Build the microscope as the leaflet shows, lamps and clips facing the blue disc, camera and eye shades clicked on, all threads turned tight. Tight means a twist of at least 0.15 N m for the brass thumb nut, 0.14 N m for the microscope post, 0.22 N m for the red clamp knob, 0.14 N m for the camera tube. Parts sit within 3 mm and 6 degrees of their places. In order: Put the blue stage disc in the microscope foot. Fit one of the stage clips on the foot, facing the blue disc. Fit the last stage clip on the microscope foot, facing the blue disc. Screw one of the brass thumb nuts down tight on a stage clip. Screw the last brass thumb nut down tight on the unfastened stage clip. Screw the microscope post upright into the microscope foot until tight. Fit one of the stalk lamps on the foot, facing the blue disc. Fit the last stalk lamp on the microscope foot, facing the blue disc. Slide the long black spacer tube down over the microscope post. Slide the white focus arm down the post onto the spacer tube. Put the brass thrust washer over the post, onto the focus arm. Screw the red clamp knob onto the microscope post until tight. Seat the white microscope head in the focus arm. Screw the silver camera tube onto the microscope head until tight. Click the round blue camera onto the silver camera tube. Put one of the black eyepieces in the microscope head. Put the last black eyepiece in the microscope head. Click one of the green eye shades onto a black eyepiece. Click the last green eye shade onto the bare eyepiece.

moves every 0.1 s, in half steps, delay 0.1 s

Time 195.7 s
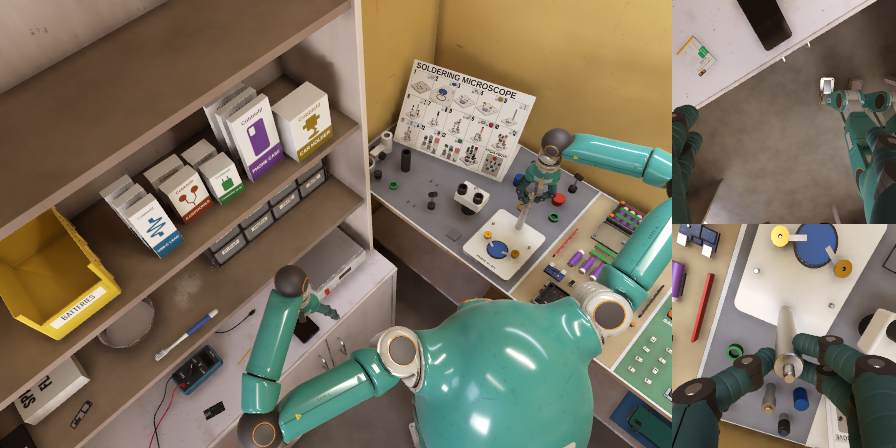C557 R619796452500600500405500533011t500486645i512515646m488514646e674726404 L457790362500600500598500520126t500575645i512426647m488426647e442753291

R500498500500486500500t500498500i500502500m500503500
R500498500500478500500t500497499i500503499m500504499
R500500500500462500500t500495500i500505500m500505500
R500500500500432500500t500495499m500505500
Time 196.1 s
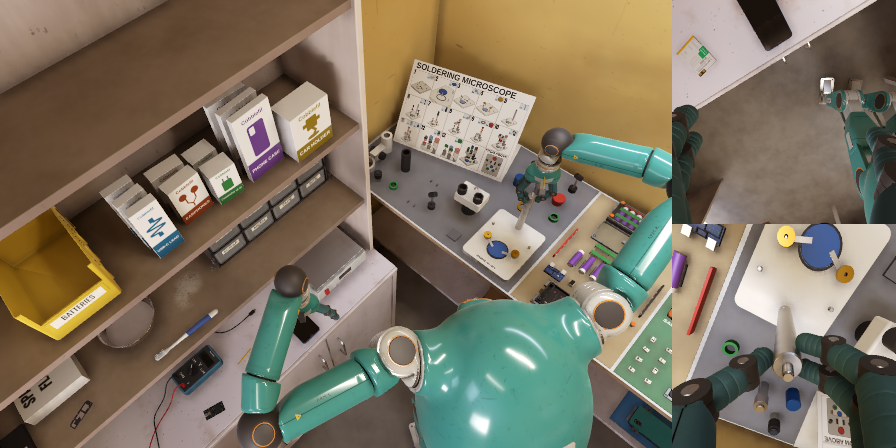C557 R619795452500600500402500522017t500483645i512517646m488517646e674726404 L457790362500600500598500520126t500575645i512426647m488426647e442753291

R500500502502402500500t500497500i500502500m500502500
R500500502502388500500m500501500e504508502
R500500500500386500500i500500501
R500500500500386500500i500500501
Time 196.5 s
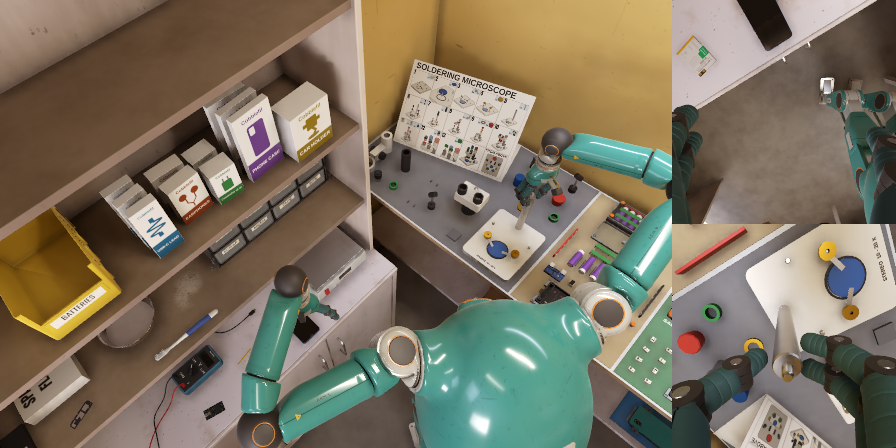C557 R619795453500600500409500458025t500478645i512521646m488520646e675728405 L457790362500600500598500520126t500575645i512426647m488426647e442753291

R500500502502386500500e502506502
R500500502502384500500
R498498500502386500500
R498500500500386500500
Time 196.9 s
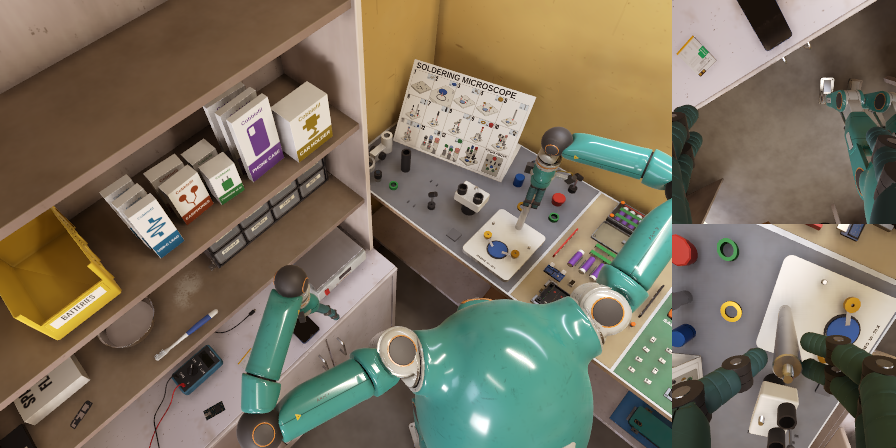C557 R619795453500600500472500404025t500478645i512521647m488520646e676730406 L457790362500600500598500520126t500575645i512426647m488426647e442753291

R498500500500386500500e502506502
R498500500502384500500
R498500498502384500500
R500500498502386500500e502506502
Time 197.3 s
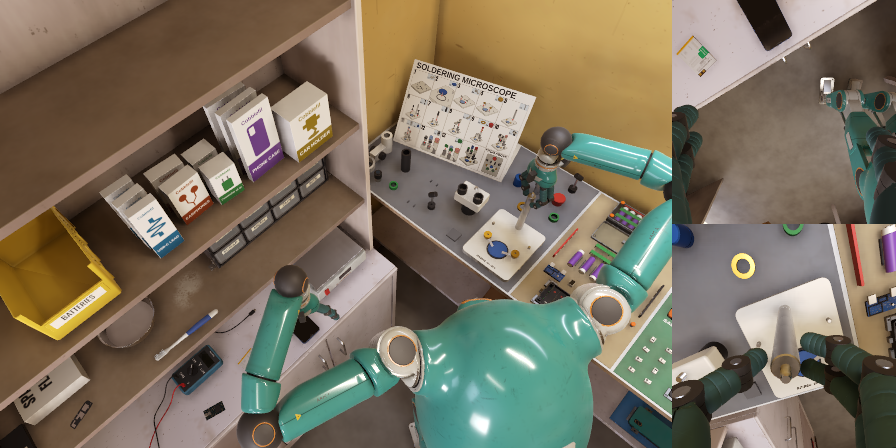C557 R618795453500600500554500416025t500478645i512521647m488520646e676732407 L457790362500600500598500520126t500575645i512426647m488426647e442753291

R500500498500386500500
R500500498500386500500
R500502498502386500500e502508502
R500500500502384502500
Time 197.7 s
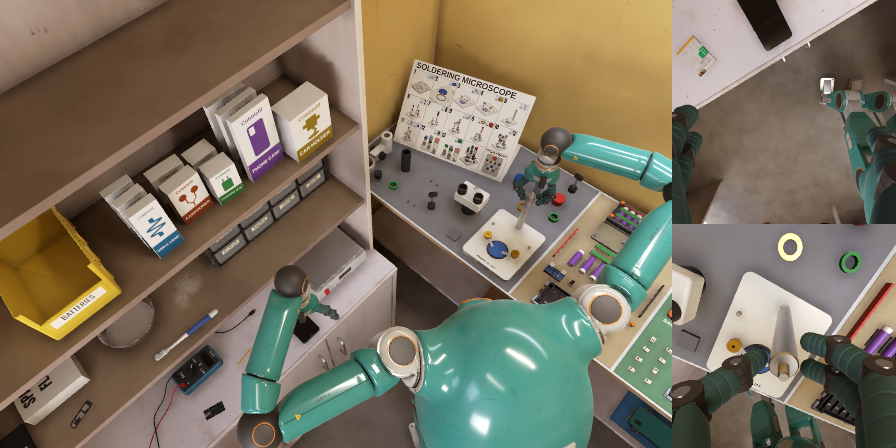C557 R618795452500600500599500486025t500478645i512521647m488520646e677734407 L457790362500600500598500520126t500575645i512426647m488426647e442753291

R500498500502384502500
R500500500502384500500e502504500
R500502498502386500500
R500500498502386500500
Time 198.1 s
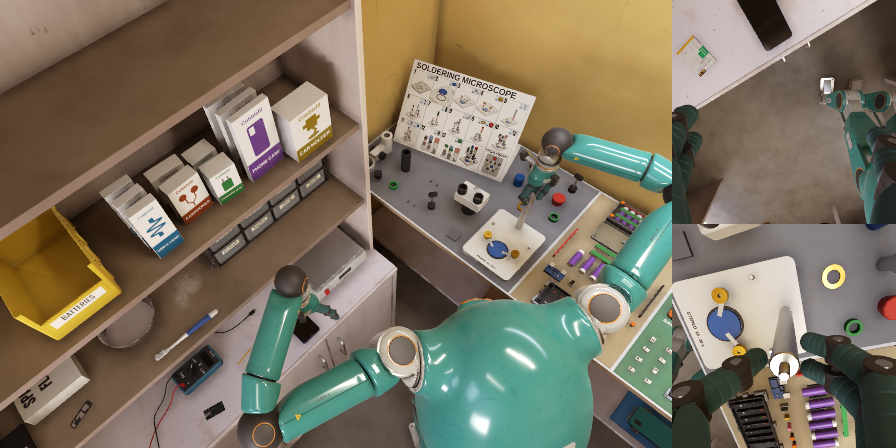C557 R619795452499600500575500566025t500478645i512521647m488520646e678735407 L457790362500600500598500520126t500575645i512426647m488426647e442753291

R502500500500384500500e502506502
R502500500500386500500
R500500500502386500500
R502500500502386500500e502508502
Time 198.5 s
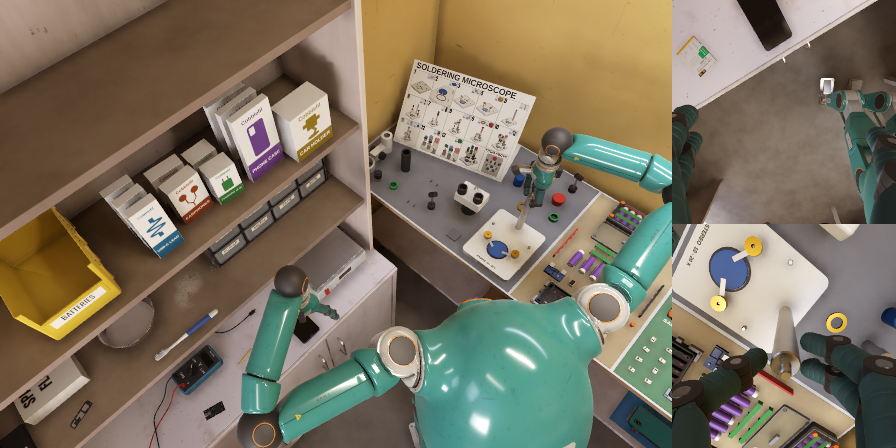C557 R619795452499600500500500600025t500478645i512521647m488520646e678737408 L457790362500600500598500520126t500575645i512426647m488426647e442753291

R502500500502394500500
R500500500502432500500
R500500500500474500500
hold
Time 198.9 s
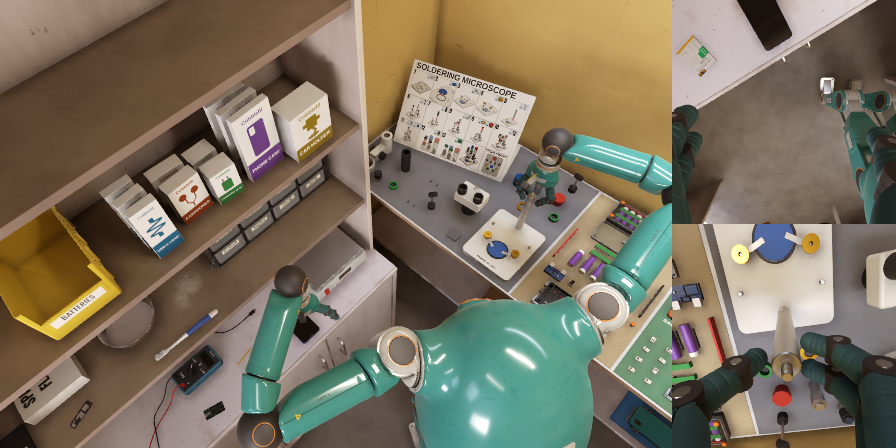C557 R619795452500600500435499576025t500478645i512521647m488520646e679739408 L457790362500600500598500520126t500575645i512426647m488426647e442753291

hold
R500502500500504500500t500503501i500495500m500497501
R500502498500506500500t500504501i500494500m500496501
R500502498500508500500t500505500m500496500
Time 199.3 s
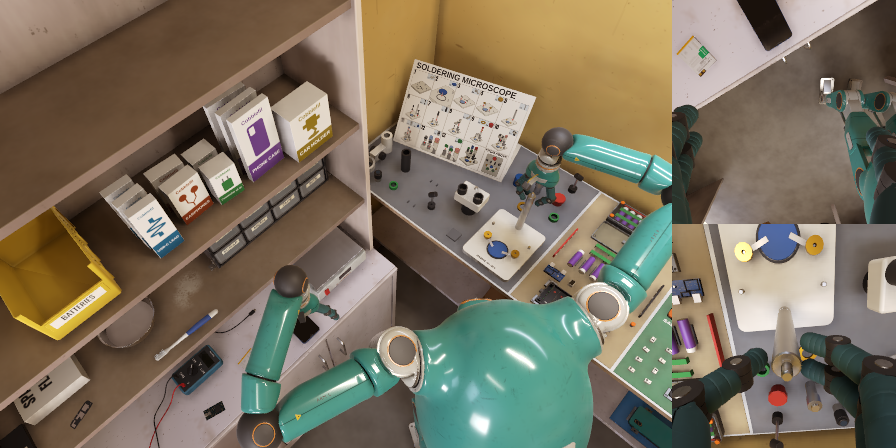C557 R619795452500600500433500575024t500479645i512520647m488520646e679739408 L457790362500600500598500520126t500575645i512426647m488426647e442753291

R500500500500514500500t500506500i500494500m500494500
R500500500500524500500t500506500i500499500m500494500e498492498
R500500500500538500500t500501500i500498500m500499500
R500500500498568498500t500511495i500490496m500492496
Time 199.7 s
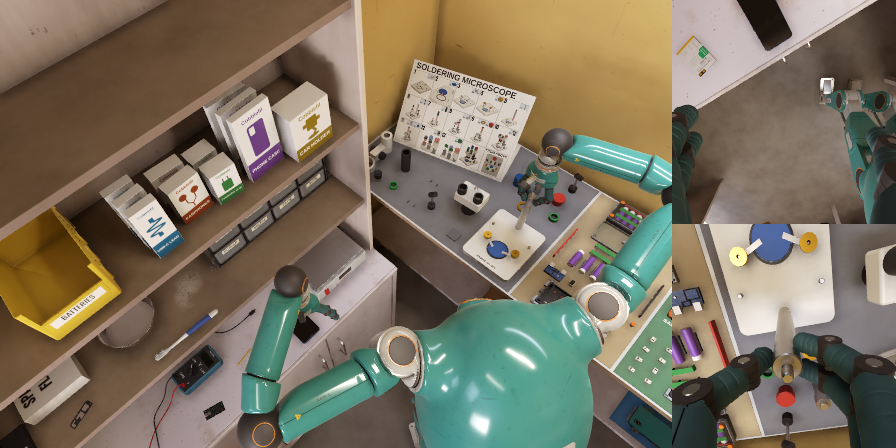C557 R619795452500600500442500582015t500484646i512515647m488516647e679738408 L457790362500600500598500520126t500575645i512426647m488426647e442753291

R500502500498598500500t500522488i500482492m500483492
R500500500498612500500t500529483i500476488m500477489e496490498
R500498500500616500500m500479490
R500498502500616498500
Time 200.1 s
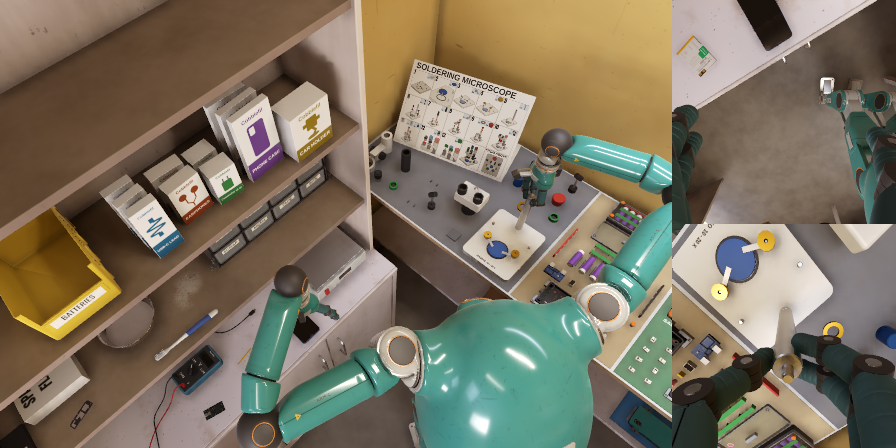C557 R619796452500600500503500600011t500486645i512514646m488514646e678737408 L457790362500600500598500520126t500575645i512426647m488426647e442753291

R502498502498616500500
R502498502498616500500e496490498
R502498500498616500500
R502498500500614498500
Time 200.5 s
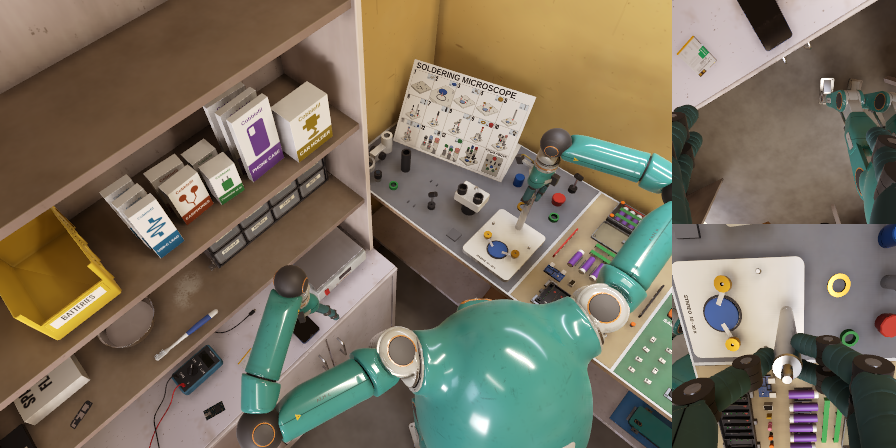C557 R618796452500600500578500562010t500486645i512513646m488513646e677735408 L457790362500600500598500520126t500575645i512426647m488426647e442753291

R504498500498614498500e498492498
R504498500498614500500
R504498500500616500500e498490496
R504498500498616500500
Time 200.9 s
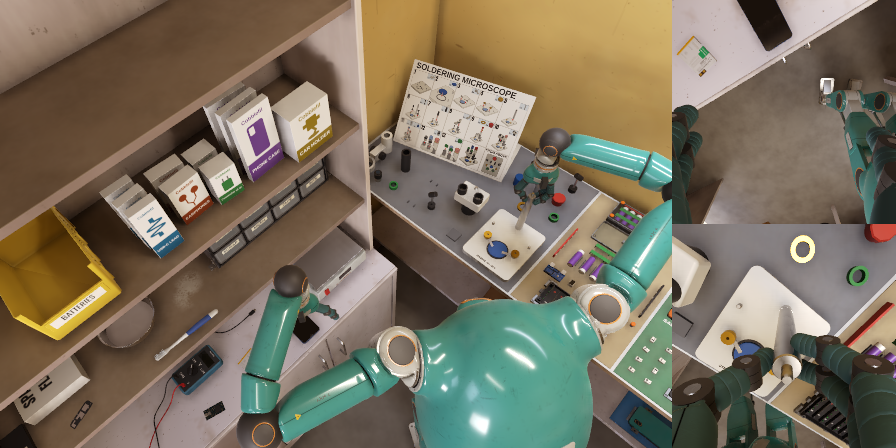C557 R618796453500600500598500482010t500486645i512513646m488513646e677734407 L457790362500600500598500520126t500575645i512426647m488426647e442753291

R504498498498614500500e496488496
R504498498498616500500
R504498498498616498500
R504498498498616498500
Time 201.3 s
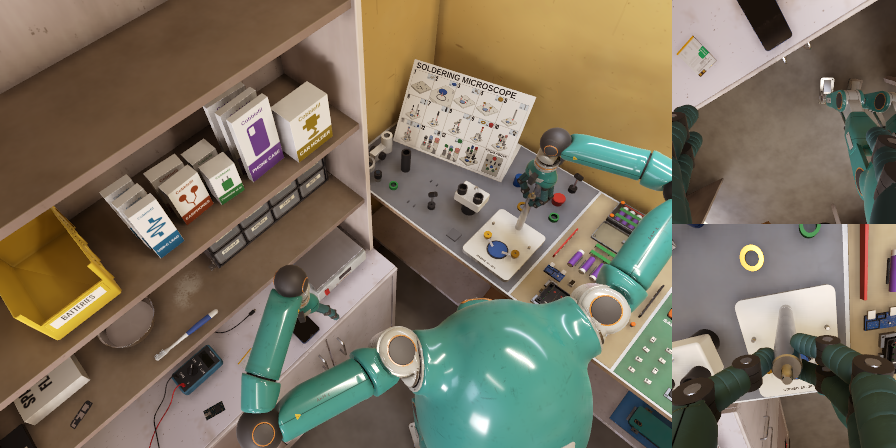C557 R618796453499600500551500414010t500486645i512513646m488513646e676732407 L457790362500600500598500520126t500575645i512426647m488426647e442753291

R504498496498614500500e499488494
R504498496500614500500
R502498496500616500500
R502498496498616500500e496490496
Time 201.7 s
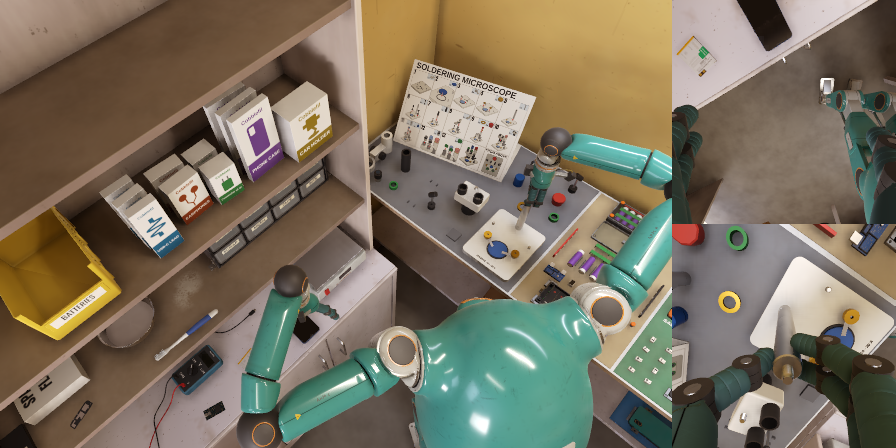C557 R619796453500600500468500405010t500486645i512513646m488513646e676730406 L457790362500600500598500520126t500575645i512426647m488426647e442753291

R502498496498614500500
R502498496498616500500
R500496496498616500500e497486494
R500496498500616500500
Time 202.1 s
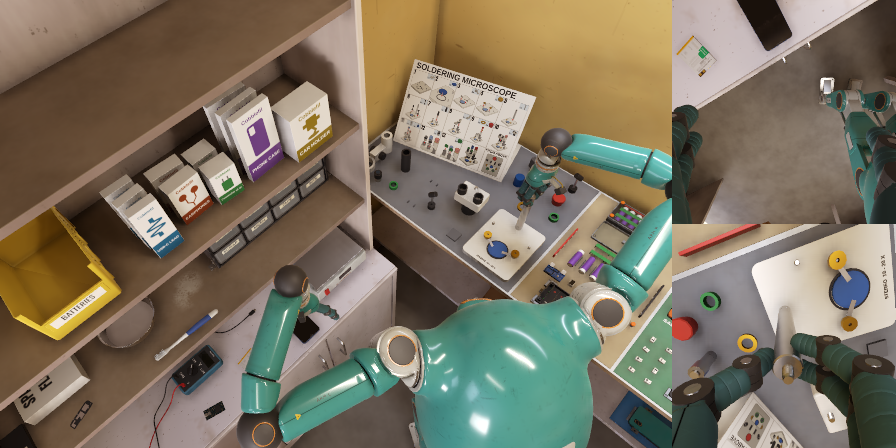C557 R619796453500600500407500462010t500486645i512513646m488513646e675728405 L457790362500600500598500520126t500575645i512426647m488426647e442753291

R500496498500608500500
R500496498500566500500
R500496500500524500500
hold
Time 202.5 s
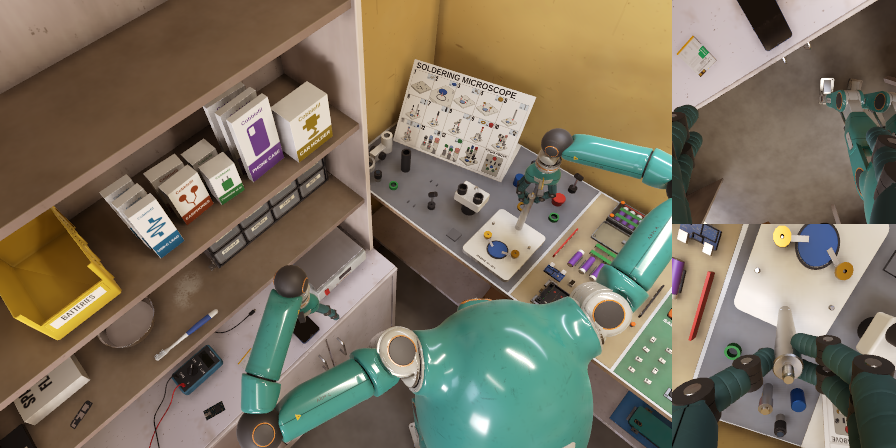C557 R619796452500600500405500532010t500486645i512513646m488514646e675726405 L457790362500600500598500520126t500575645i512426647m488426647e442753291

hold
R500498500500496500500t500521490i500483493m500484494
R500498500500494500500t500508497i500494498m500495498
R500498500500492500500t500499500i500501500m500501500
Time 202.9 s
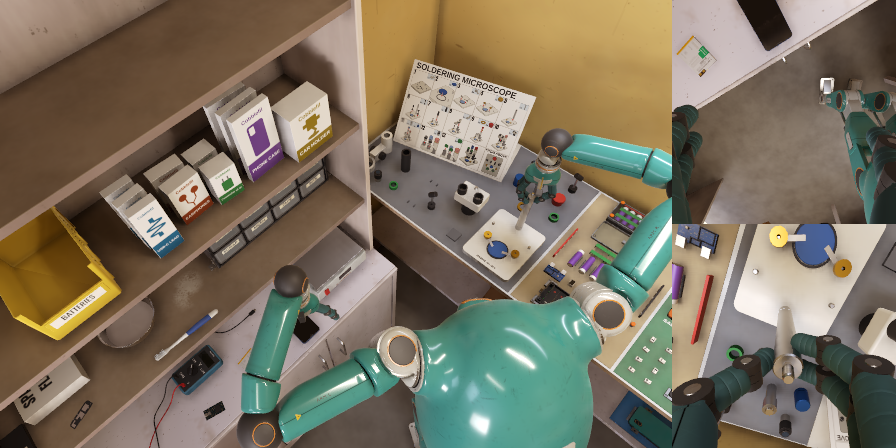C557 R619796452500600500406500533010t500486645i512513646m488514646e675726405 L457790362500600500598500520126t500575645i512426647m488426647e442753291

R500498500500488500500t500498500i500502500m500502500
R500498500500476500500t500497500i500503500m500503500
R500498500500462500500t500497499i500503499m500504499
R500500500500430500500t500496500i500505500m500505500e502502500
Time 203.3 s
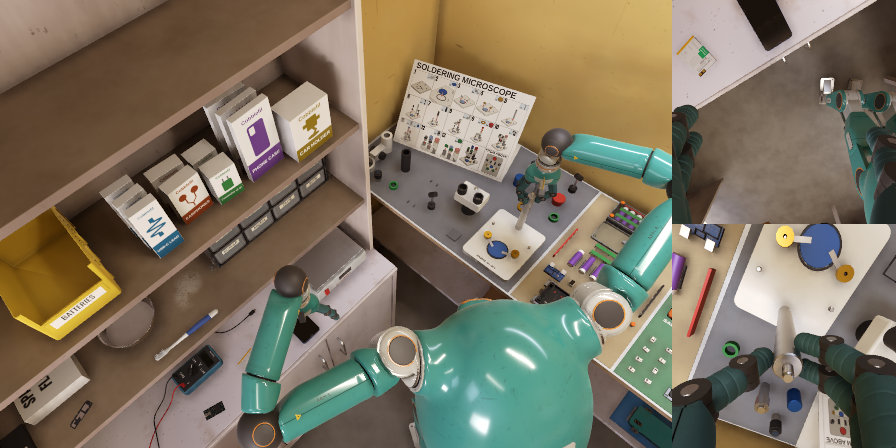C557 R619796452500600500403500523017t500483645i512517647m488516646e675727405 L457790362500600500598500520126t500575645i512426647m488426647e442753291

R502502500500402500500i500503500m500503500
R500500500500390500500i500502500
R500500502502386500500e502506502
R500500502502384500500t500499500
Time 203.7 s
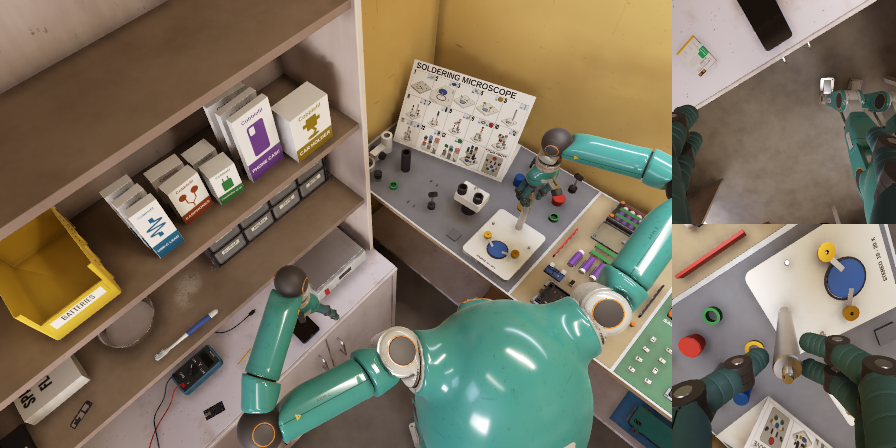C557 R619796452500600500409500459024t500479645i512520647m488520646e675728405 L457790362500600500598500520126t500575645i512426647m488426647e442753291

R498498500502384500500
R498500500500384500500
R500500500500386500500e502506502
R500500500500386500500
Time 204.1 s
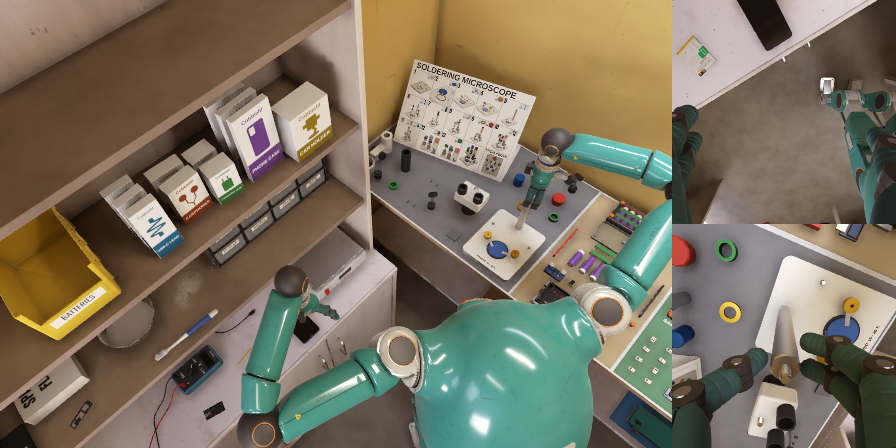C557 R619795453500600500472500404025t500478645i512520646m488520646e676730406 L457790362500600500598500520126t500575645i512426647m488426647e442753291

R498498500502384500500
R498500500502384500500
R498500500500384500500e502502500
R500500498500384500500
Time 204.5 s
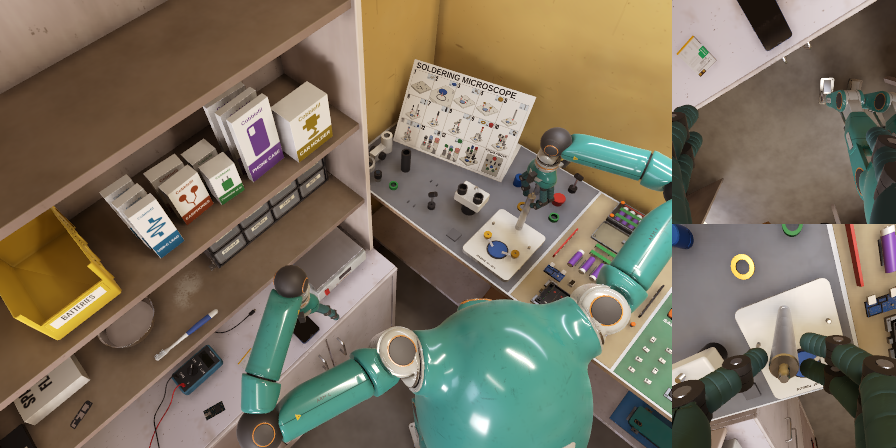C557 R619795453500600500554500416025t500478645i512520646m488520646e677732407 L457790362500600500598500520126t500575645i512426647m488426647e442753291

R498498498502384502500
R500502498500386502500
R500502500500384500500e502506502
R500500500502386500500
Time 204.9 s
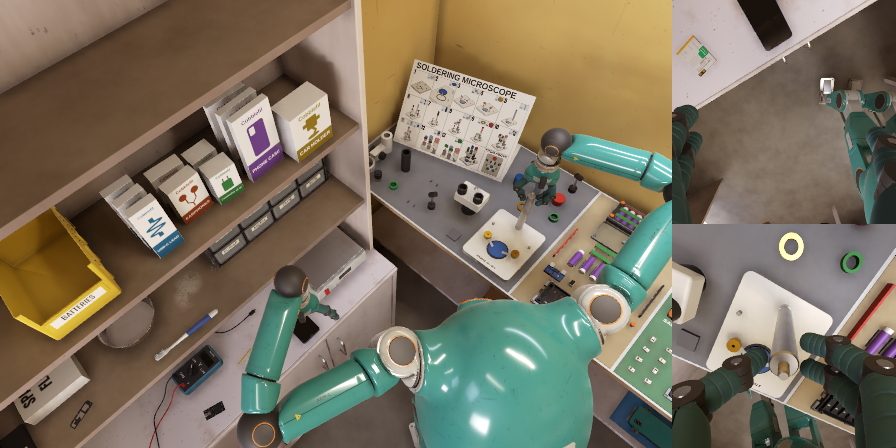C557 R618795452500600500599500487025t500478645i512520646m488520646e677734407 L457790362500600500598500520126t500575645i512426647m488426647e442753291

R498498498502384500500
R500500498502386500500e502504500
R502500500500386500500
R502500500500384500500
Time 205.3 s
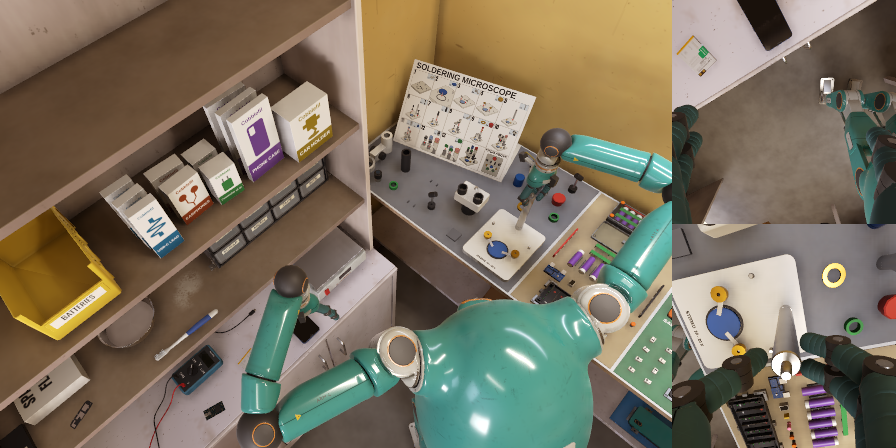C557 R618795452500600500575500566025t500478645i512520646m488520646e678735408 L457790362500600500598500520126t500575645i512426647m488426647e442753291

R502502500500384500500
R502500500502386502500e504504498
R502500500502386502500
R500500498502386500500
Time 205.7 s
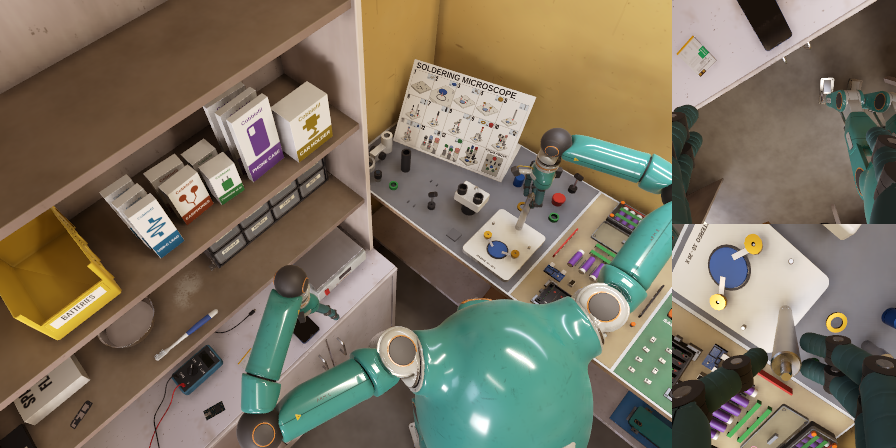C557 R619796452500600500499500600025t500478645i512520646m488520646e678737408 L457790362500600500598500520126t500575645i512426647m488426647e442753291

R500502500500392500500
R500498500500432500500e500500500
R500500500500476500500
hold
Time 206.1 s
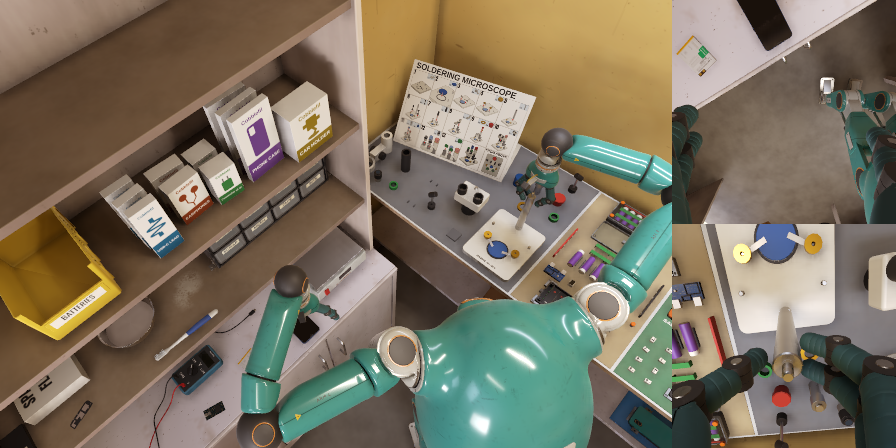C557 R619795452500600500434500575025t500478645i512520646m488520646e679738408 L457790362500600500598500520126t500575645i512426647m488426647e442753291

hold
R502500502500502500500t500504500i500496500m500497500
R502500502500506500500t500505500m500496500
R500500500500510500500i500495500
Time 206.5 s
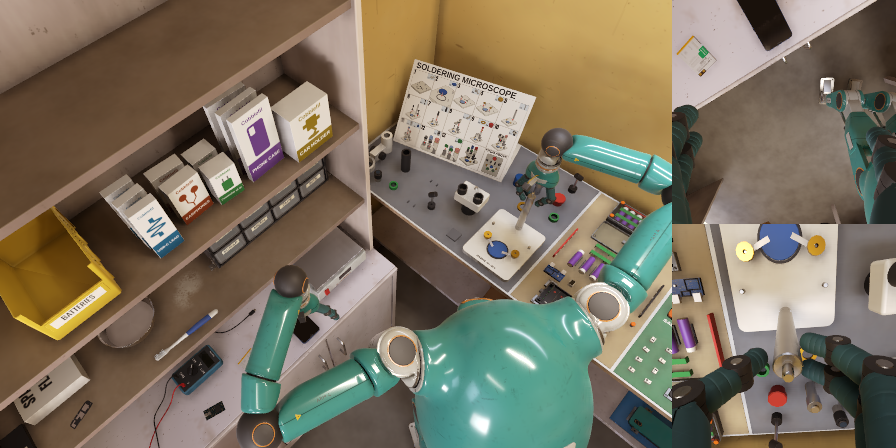C557 R619795452500600500432500574024t500479645i512520646m488520646e679738408 L457790362500600500598500520126t500575645i512426647m488426647e442753291

R500500500500514500500t500505500i500495500m500496500
R500500500500522500500t500505500i500499500m500496500
R500500500500538500500t500499500i500501500
R500500500500568500500t500502499i500498499m500501500
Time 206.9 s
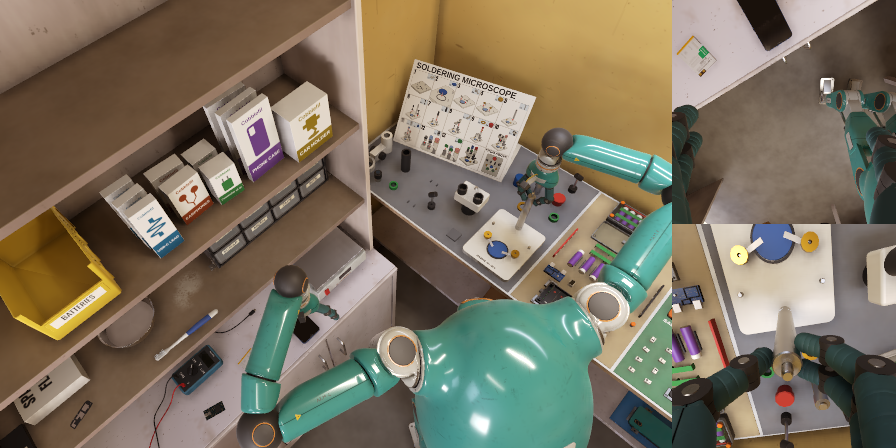C557 R619795452500600500441500581015t500484646i512516647m488516646e679738408 L457790362500600500598500520126t500575645i512426647m488426647e442753291

R498500500498598498500t500512495i500489496m500493497e498492498
R498500500498612498500t500522490i500483493m500485494
R498500500500614500500t500521490i500483493
R500500502500614500500t500522489i500483493m500486494e498490496
